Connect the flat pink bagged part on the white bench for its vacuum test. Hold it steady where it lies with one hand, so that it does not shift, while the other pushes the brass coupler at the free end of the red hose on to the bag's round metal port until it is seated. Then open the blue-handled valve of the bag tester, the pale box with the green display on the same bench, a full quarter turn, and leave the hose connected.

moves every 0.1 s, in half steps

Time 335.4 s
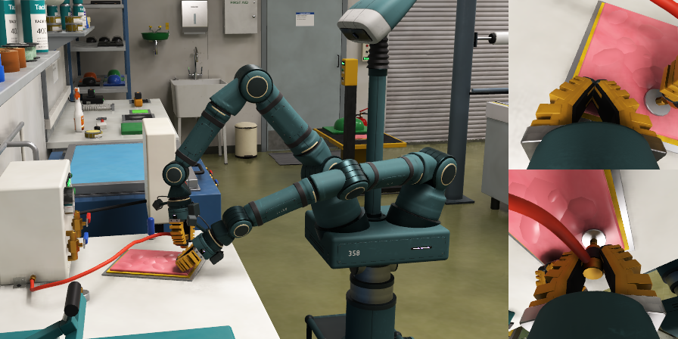C513 R450659715510599490541505591016e500548727 L451668691421561499499500600000e567615713

R498506500
R500510500
R500514500
R502516500
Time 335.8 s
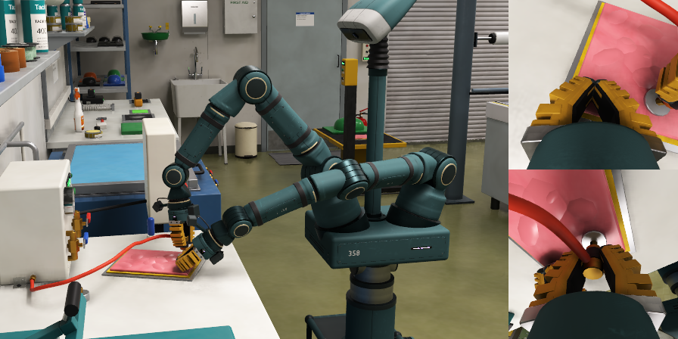C513 R450661715510599490541505591016e499549726 L451668691421561499499500600000e567615713

R500516500
R500516500
R502522500
R502526500
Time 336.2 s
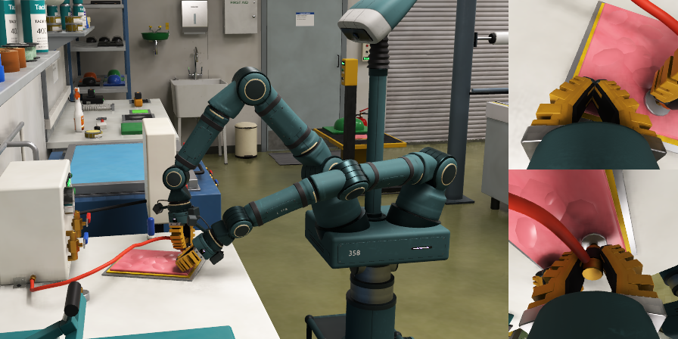C513 R450662715509599489541506591018e498549726 L451668691421561499499500600000e567615714

R502528500
R502528500
hold
hold
